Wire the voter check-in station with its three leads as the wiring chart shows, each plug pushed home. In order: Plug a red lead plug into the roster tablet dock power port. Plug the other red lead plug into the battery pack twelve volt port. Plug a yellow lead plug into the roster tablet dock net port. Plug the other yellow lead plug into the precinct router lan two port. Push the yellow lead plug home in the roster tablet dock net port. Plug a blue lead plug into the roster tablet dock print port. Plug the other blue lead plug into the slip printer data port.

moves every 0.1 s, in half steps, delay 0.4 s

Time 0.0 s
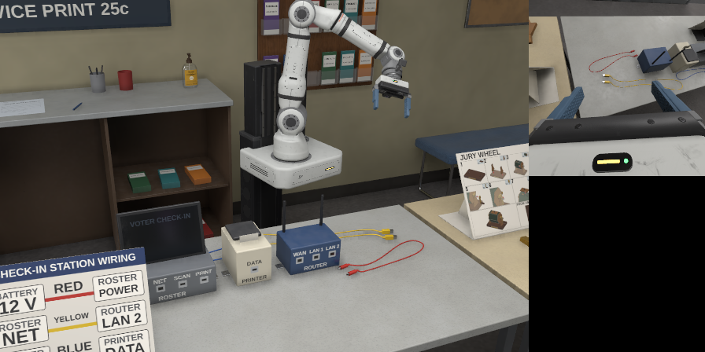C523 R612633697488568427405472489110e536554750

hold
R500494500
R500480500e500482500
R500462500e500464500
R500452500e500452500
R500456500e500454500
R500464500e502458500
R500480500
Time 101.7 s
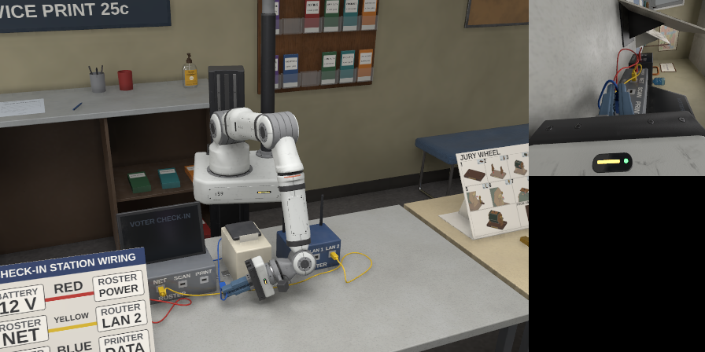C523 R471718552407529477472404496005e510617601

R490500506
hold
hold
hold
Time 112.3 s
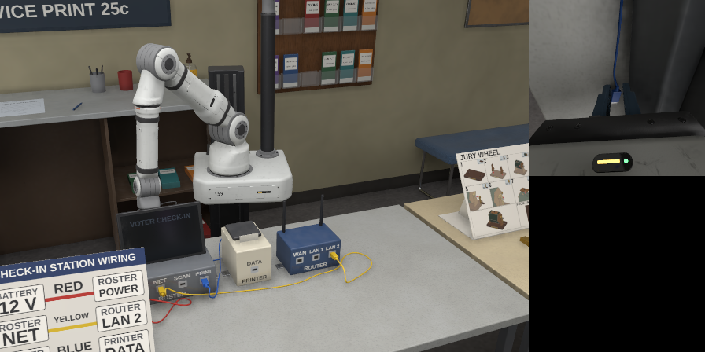C523 R416723598506595470540470414018e424576630

hold
R500500500
hold
hold
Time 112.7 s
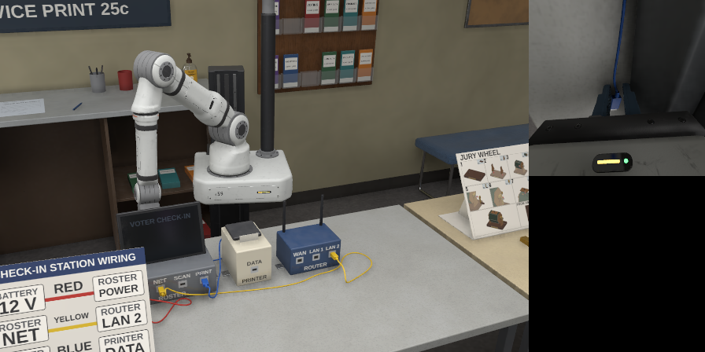C523 R417728597507595470541470414018e422580627

R500500500500500500482
hold
hold
hold
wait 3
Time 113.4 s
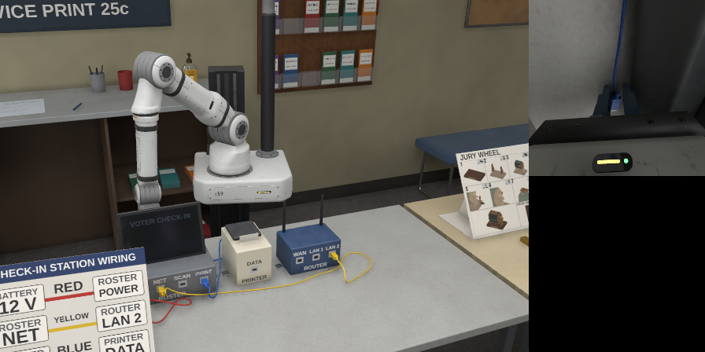C523 R417728597507595470541470414012e422580627

hold
R498490504
R498478508
R499456517
R505438526499508498500
R523430528499526498500
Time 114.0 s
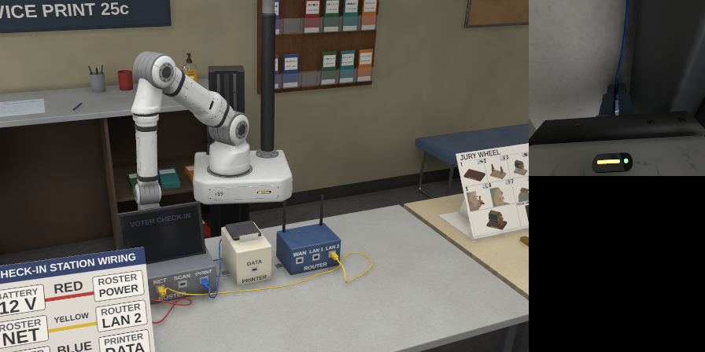C523 R417728597507595470541470414005e422580627

R542438528501544497500
R551458520502550496500
R545476511502548496500
R538486507502546499500
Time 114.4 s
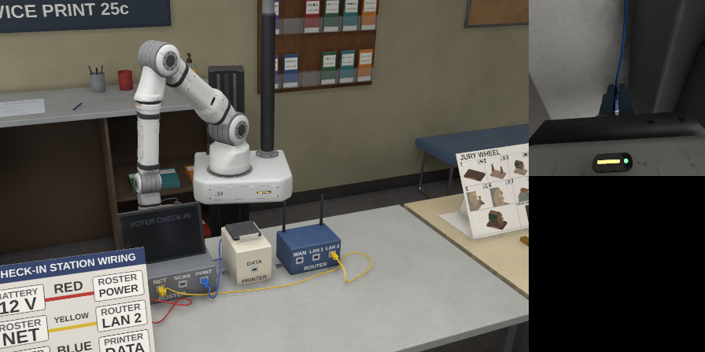C523 R418717602505595469535469411005e427570635

R537490505503546501500
R535490506503546501500
R532490506502546499500
R529490505501548497500
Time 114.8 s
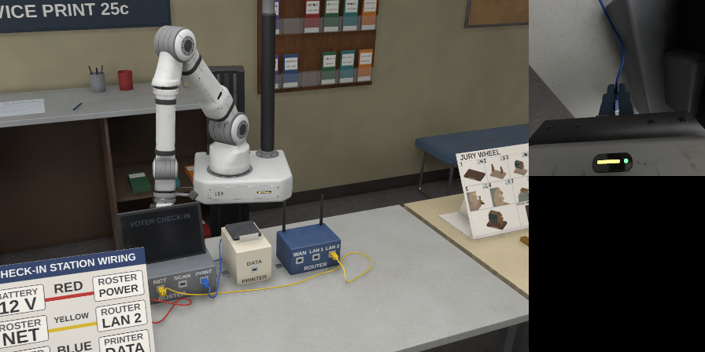C523 R426710605497595470507470405005e436564638

R528490503501548497500
R528490503499550498500
R528490503497552499500
R528488503497556499500
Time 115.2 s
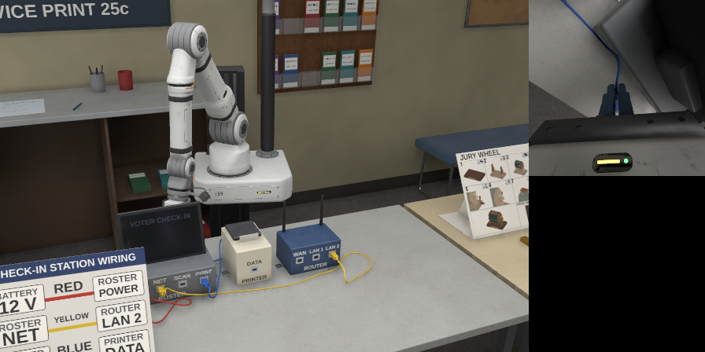C523 R433708606487596474472472408005e448561637

R528486503497558499500
R531484504496560500500
R531484508494560499500
R533482507493562500500
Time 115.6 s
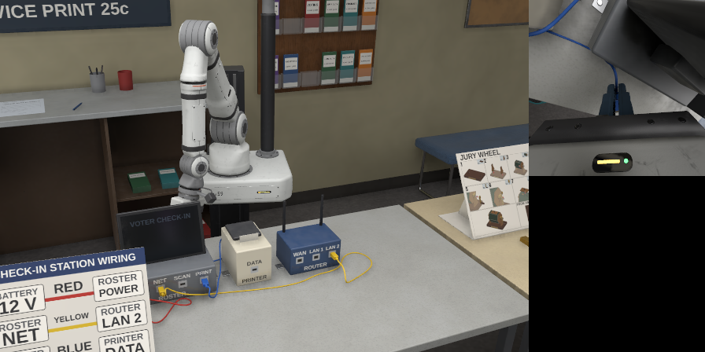C523 R438706607480596478446471421005e454559636

R533480507493564500500
R538476504494566502500
R542472502494566502500
R548468493497566502500
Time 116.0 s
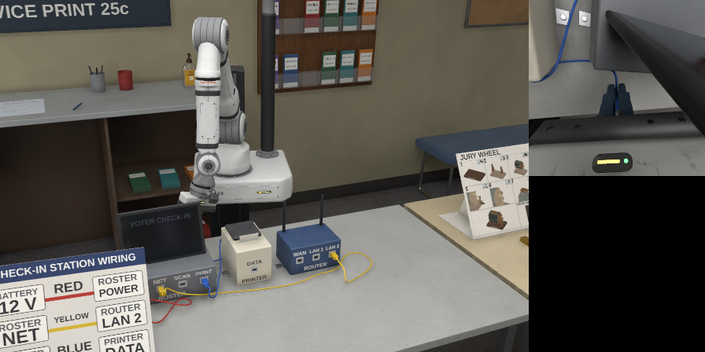C523 R445703608472595486416469455005e464557638

R554464484501562502500
R561458458508548502500
R563456436517528504500
R557466411523502502500
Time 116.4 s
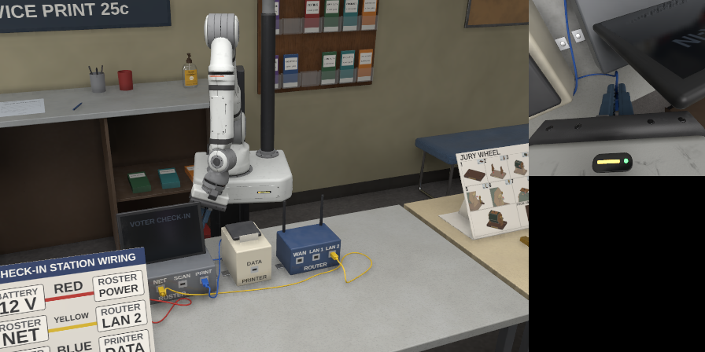C523 R452698608467594494406466492005e470555641

R551482398526478500500
R547500391525462498500
R549512392524454497500
R558524398520454494500
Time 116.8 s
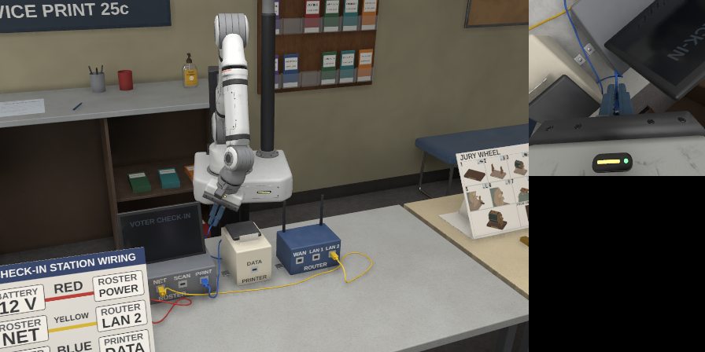C523 R464690599464593511408463516005e477555641

R568532406513456491500
R576540418506462487500
R578546433497468485500
R564548459494480487500
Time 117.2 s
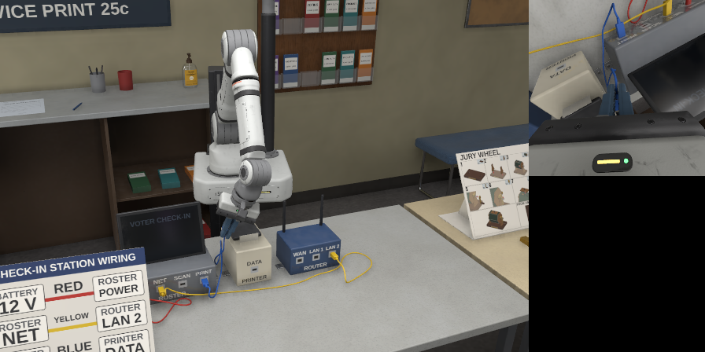C523 R474690578462591518408464485005e483564628

R542544485495490492500
R518532503
R506522510
R501510509
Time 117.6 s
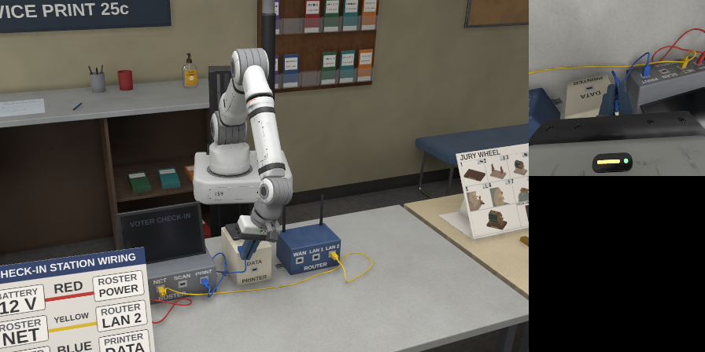C523 R491700562466593512412473461005e492577616

hold
hold
hold
R505514504501502497500
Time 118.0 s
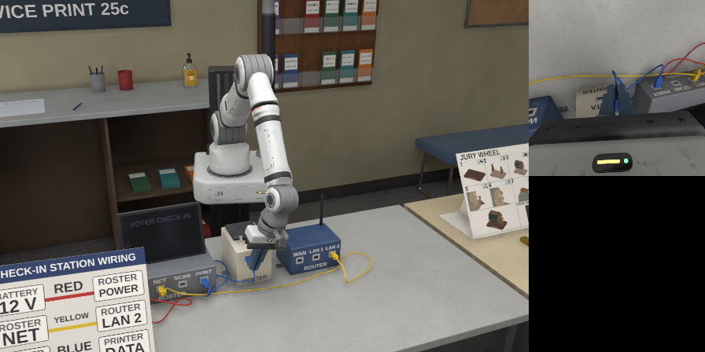C523 R493704563468594510412475460005e494579615

R512528507
R515536509502502496500
R514534507
R513530509502502496500
R510528508
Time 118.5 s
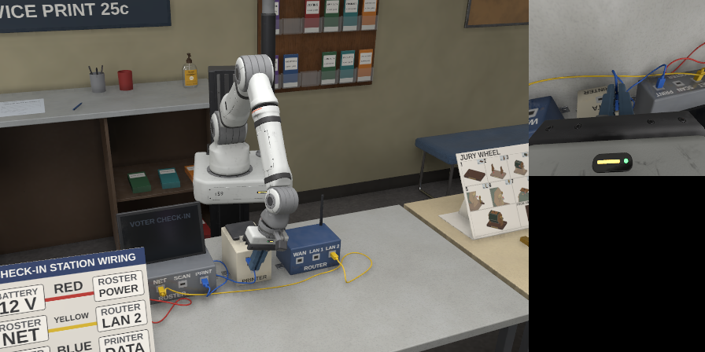C523 R494706563469595510411475461005e494580615

R510524508501502497500
R509522506501500497500
R507520507501500497500
R504516507
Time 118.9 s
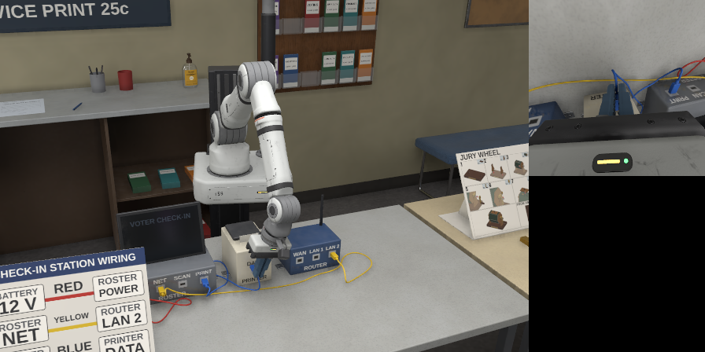C523 R497714565471595512410478461005e496584612

R503510505
R502506503502502499500
R502504503
hold
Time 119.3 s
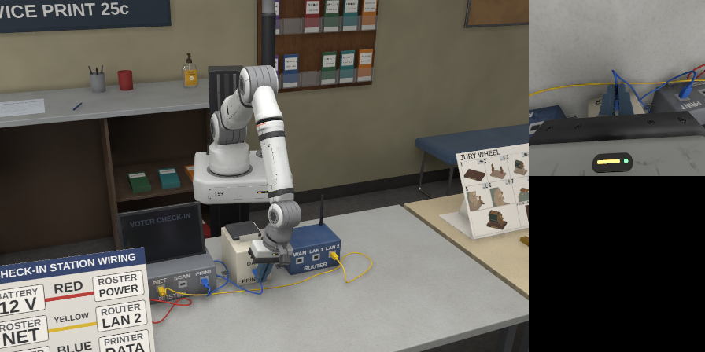C523 R498717566473595513410479461005e497586611

hold
hold
hold
hold
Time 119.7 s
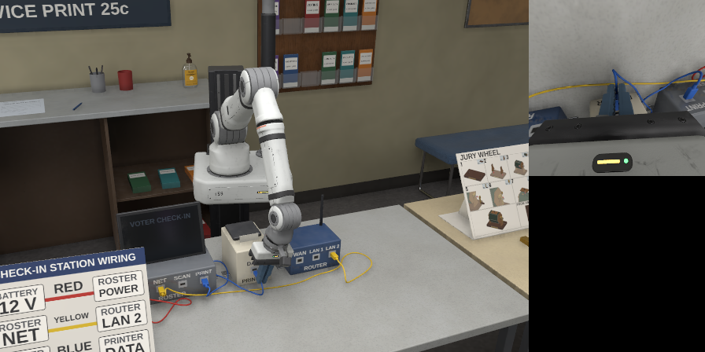C523 R499719567473595514410480462005e497587610

R498500501
R498498504
R497498507
R497498509
R495500510
R496500512500500500500
R494500513
R492500517
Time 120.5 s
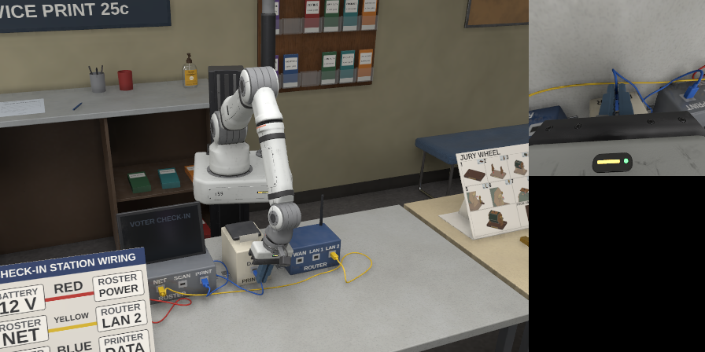C523 R499719568473595514410480462005e497587610

R491502520
R492502522
R492502522
R492500522
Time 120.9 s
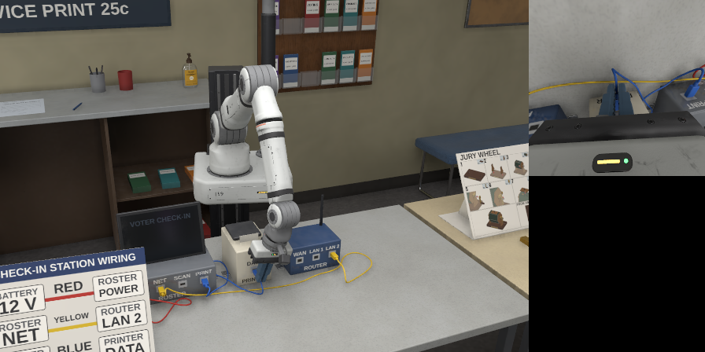C523 R498719568474596512410480462005e497586611

hold
hold
hold
R496500512
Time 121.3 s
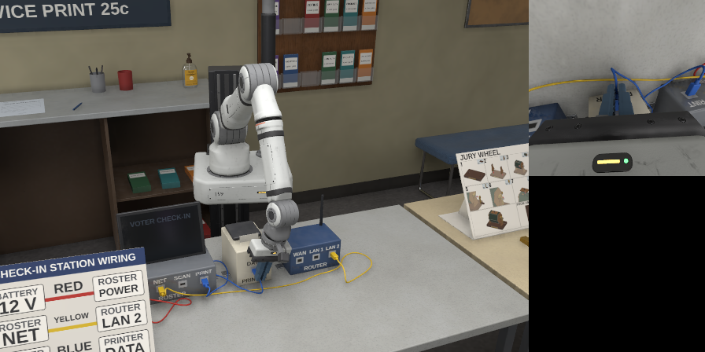C523 R498718570474596511410480462005e496585612

R498500504
R500500500
R501500497
hold
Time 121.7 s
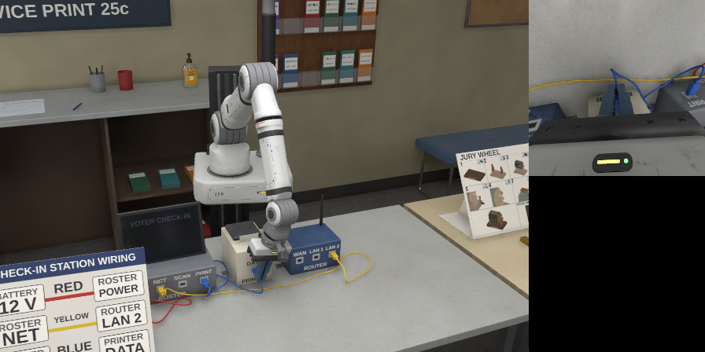C523 R498718570474596511410480462005e496584612

hold
R501498497498500501523
hold
R500498500
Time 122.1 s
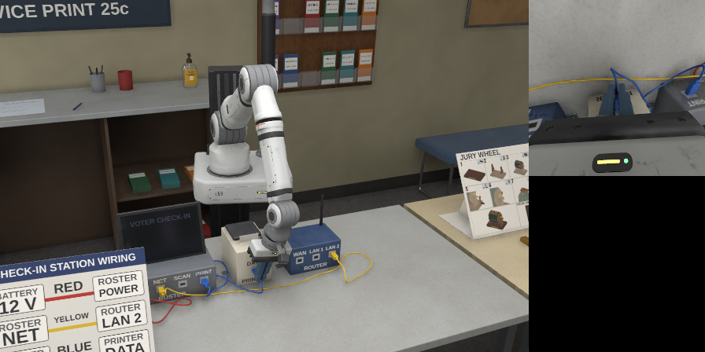C523 R498718570473595514410480462005e497586611

hold
hold
R500500500
hold
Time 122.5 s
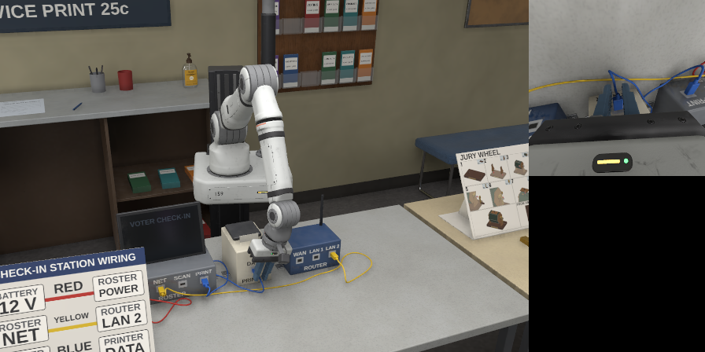C523 R498718569473595513410479462025e497586611

hold
R500498500
R502490499
R506478498499500498500
R511464495496498498500
R513452491489496498500
R517438482481494496500
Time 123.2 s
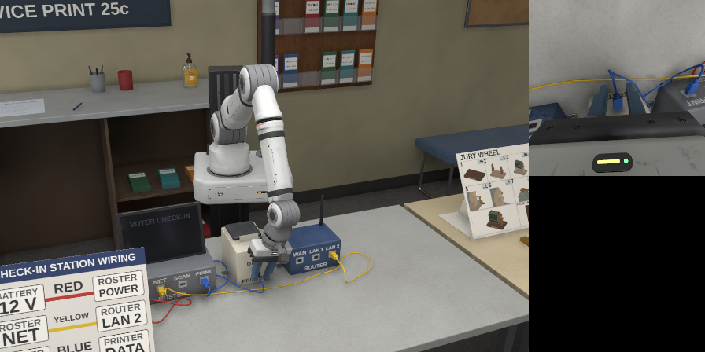C523 R498718569473595513410479462028e497585612

R517428475472494494500
R516420466467492493500
R513418461464492492500
R512422459464490492500
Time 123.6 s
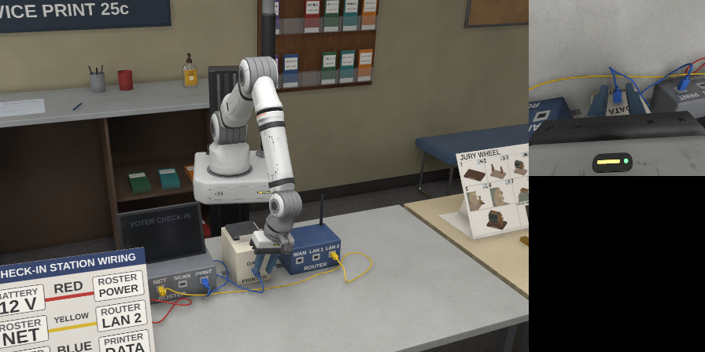C523 R500709567474597506410478462028e496578617

R507430460462490493500
R502442463462490493500
R500454467464492492500
R498468475467492493500
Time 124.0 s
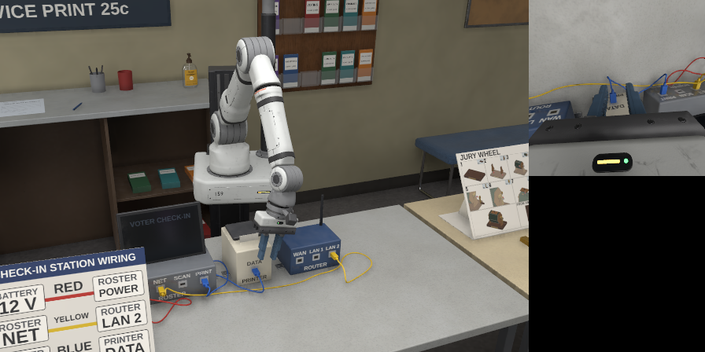C523 R503695561479597484411475462028e494569626

R501480483472494494500
R502490492
R502496496494498499500
hold
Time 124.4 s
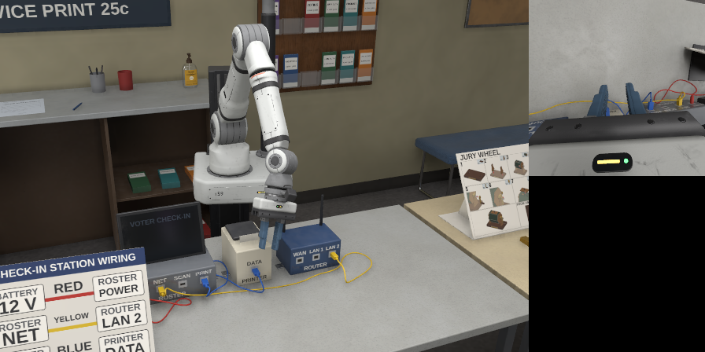C523 R503683553487589457412470464028e490561635

hold
hold
hold
hold
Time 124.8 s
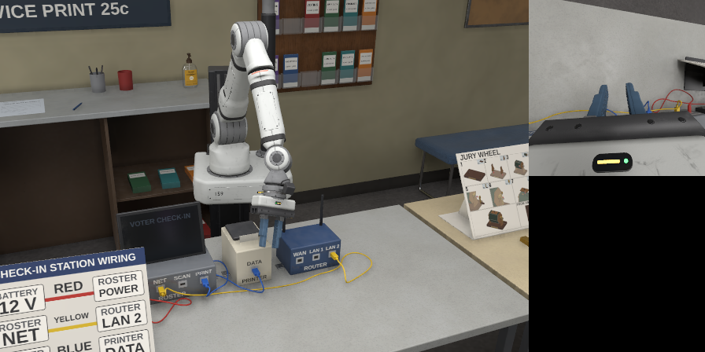C523 R504682552489586451412469464028e490560637

hold
hold
hold
hold
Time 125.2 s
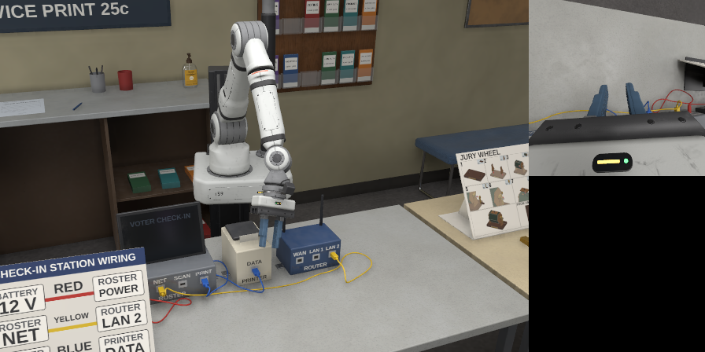C523 R504682552489586451412468464028e490560637

hold
hold
hold
hold
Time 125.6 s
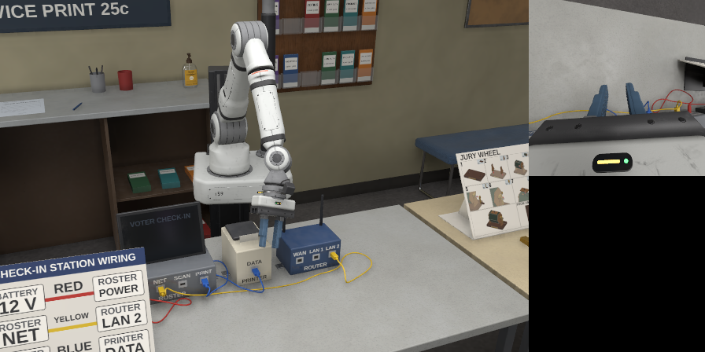C523 R504682552489586451412468464028e490560637

done
